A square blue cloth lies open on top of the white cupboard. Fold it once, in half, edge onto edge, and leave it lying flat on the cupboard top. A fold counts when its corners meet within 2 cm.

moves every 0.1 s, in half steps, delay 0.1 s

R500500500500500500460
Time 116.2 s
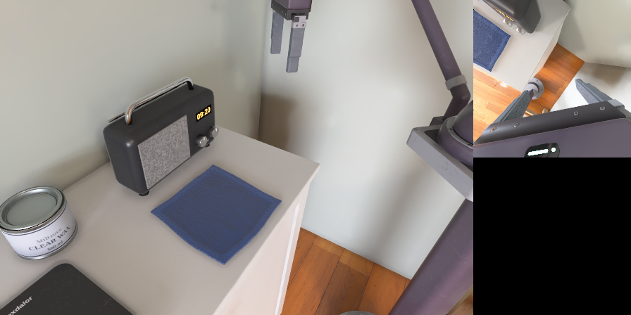C538 R528566428500600500478500598110e553469380

R496504487500504500460
R486508468498512500460
R475516440498522500500
R464522419496532501460
R458528402496538501460
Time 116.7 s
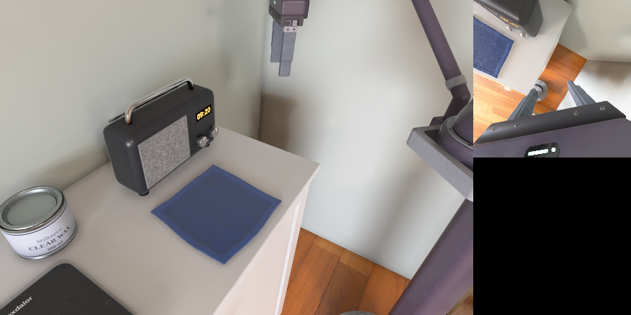C538 R522569416499600499496501600046e550468374

R453534391496542501475
R452542387494542501500
R452546387494544501500
R455554393494544501500
R455562395494544501500
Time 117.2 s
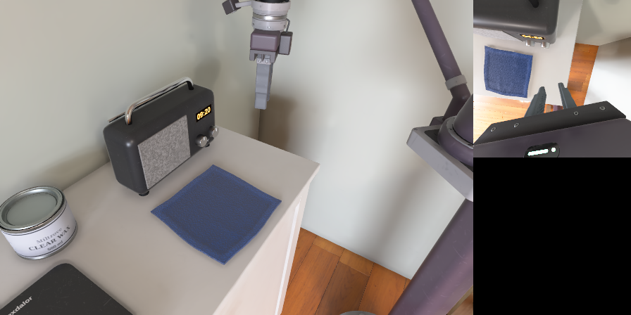C538 R512580390498600496530505595031e542470359

R461568410494540501500
R467572423496536501500
R478566449496530501500
R486560468496524501500
R492548483498516502500
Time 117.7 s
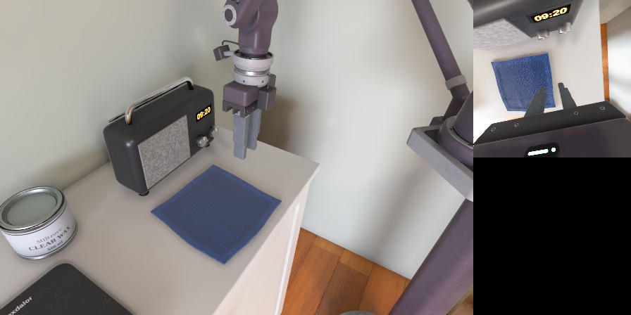C538 R505596373496600493556508582031e531480351

R497536492
R500522498
hold
hold
hold
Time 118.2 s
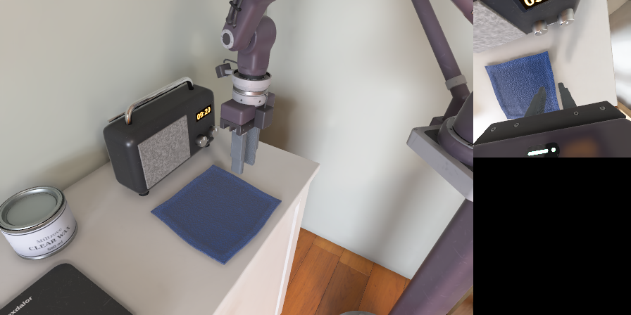C538 R505602372495600493559508580031e529483352

R500508498
R502522496
R504534497498502500500
R504538497
R502536498
R502530498
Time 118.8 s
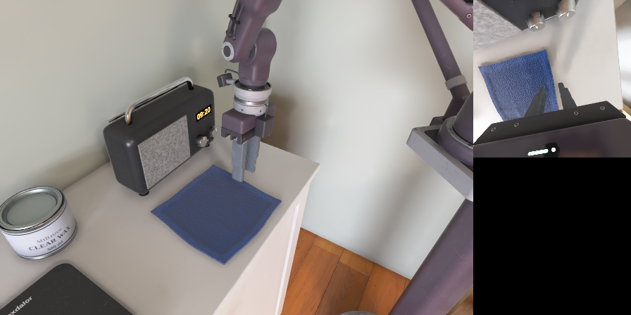C538 R505609372495600492559509580031e526488354

R502522500500502500500
R500514500
R498510500
R498508500
hold
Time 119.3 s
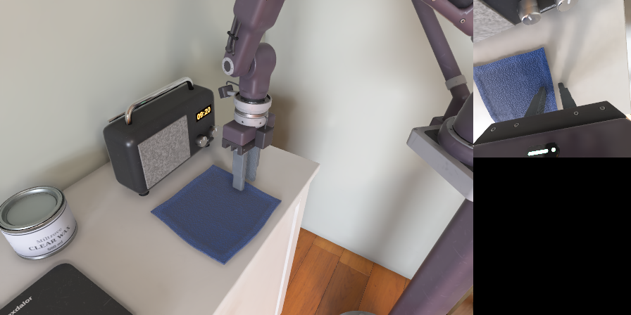C538 R505612372495600493560509579031e524490355

R500506500
R500504500
hold
hold
R500504500500500500469
hold
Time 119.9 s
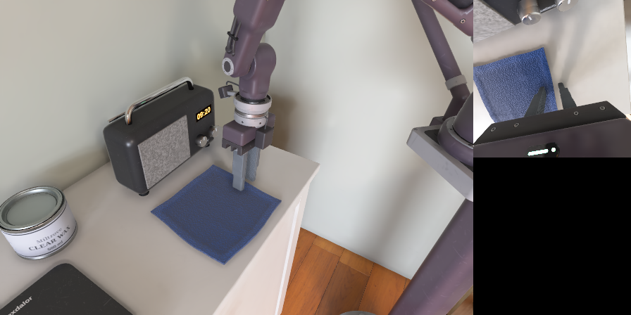C538 R505612372495600493560509579031e524490355

hold
hold
R500504500
R502506500500500500500
hold
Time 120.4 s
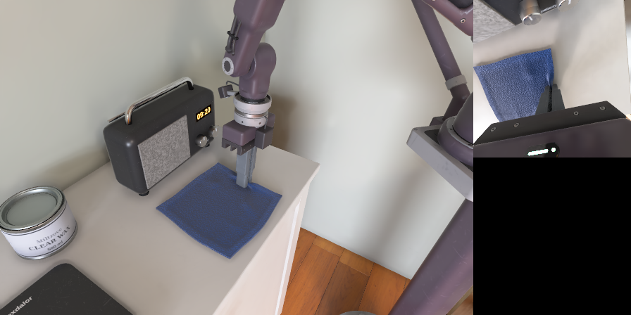C538 R505612371495600493560509579004e525490356

R502504500
hold
hold
R498488498
R497476494502498498500
R490462485504498497500
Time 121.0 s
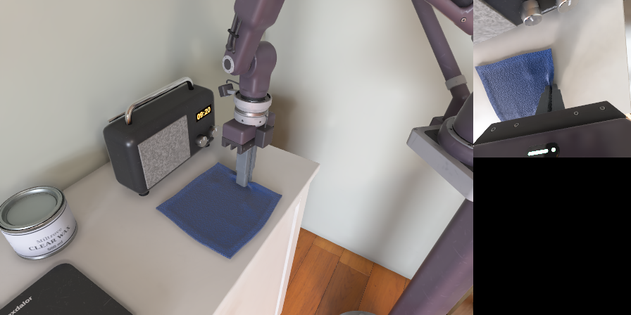C538 R505610371495600493560509580004e525488354

R483452476504500497500
R472446464505500495500
R464448453507498495500
R455460442507498495500
R452472435506498497500
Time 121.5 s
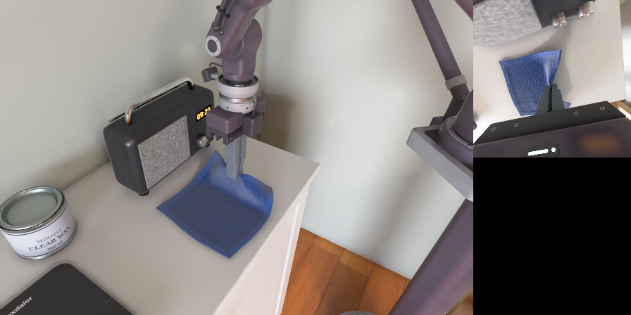C538 R498598361499600498559502580004e528484337

R450496435504498497500
R452516435
R457534442
R466540453
R472542464
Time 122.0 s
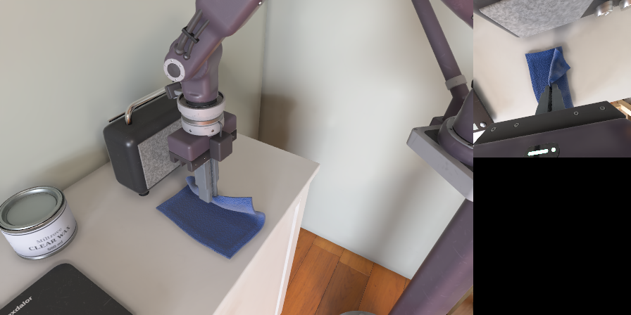C538 R487602346501600500559499581004e525492325

R479538473
R484532480
R490524487
R495512493
R498504498
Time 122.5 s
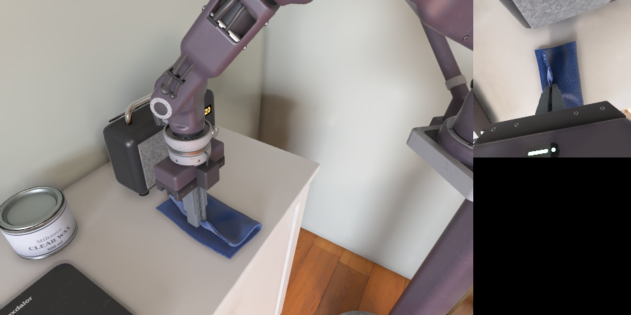C538 R483609341500600500559500581004e523499323

hold
hold
R500500500502500500536
hold
hold
hold
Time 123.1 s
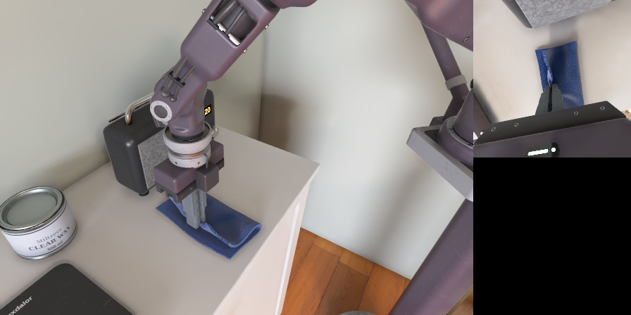C538 R483609341500600500559500581017e523499322

hold
hold
R500496500
R498478498
R495452493
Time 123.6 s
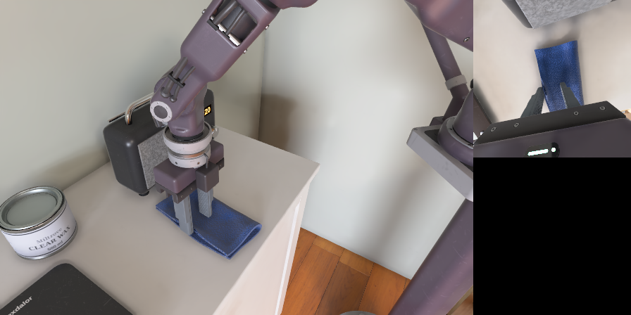C538 R483609341500600501559500581040e523498322

R493422491
R495400491
R497392496
R497398496
R498420500
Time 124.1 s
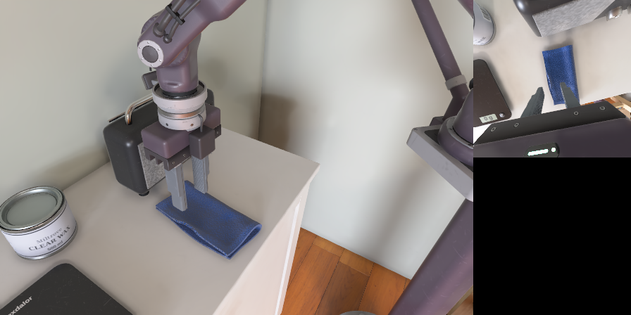C538 R482587339500600501559500581040e532484321

R500444500
R500472500
R498490500
hold
hold
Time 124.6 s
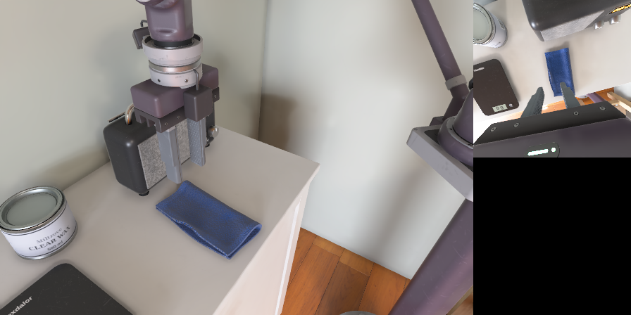C538 R482577339500600501559500581040e534481322

hold
hold
hold
hold
hold
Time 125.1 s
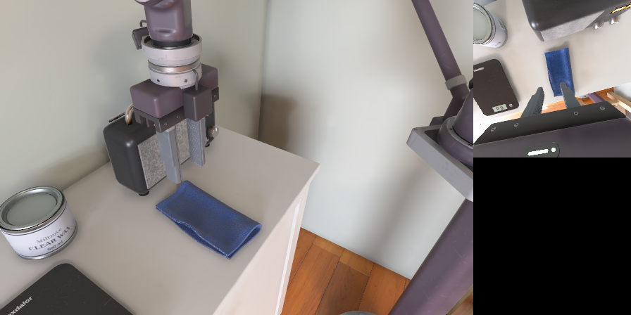C538 R482577339500600501559500581040e534481322

hold
hold
hold
hold
hold
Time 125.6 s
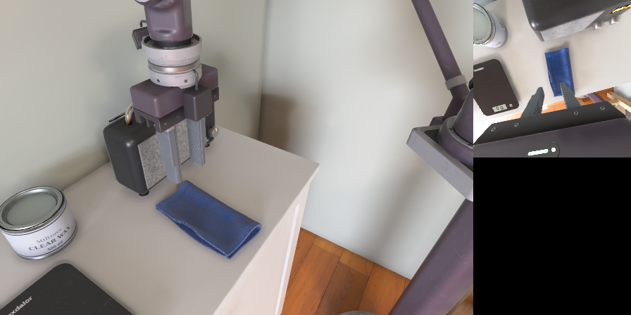C538 R482577339500600501559500581040e534481322

done
